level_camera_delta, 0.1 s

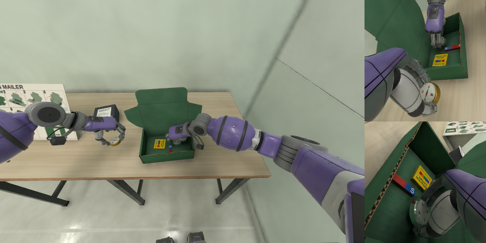R -28 537 374, 0 94 34, -100 -2 6, 44, tips 14 16 124, 24 76 126, 7 73 125, -11 43 56. L -280 422 294, 0 100 0, -80 0 -60, 36, tips 15 -16 124, 23 -67 125, 6 -68 126, -10 -43 55. Base. Camera 571, 0 73 69, 100 0 0

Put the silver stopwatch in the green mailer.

R501513501500500503485t502519497i498488498m500493498r500500500 L500500500500500500485t501480496i499510497m499510497r500500500 B500500500
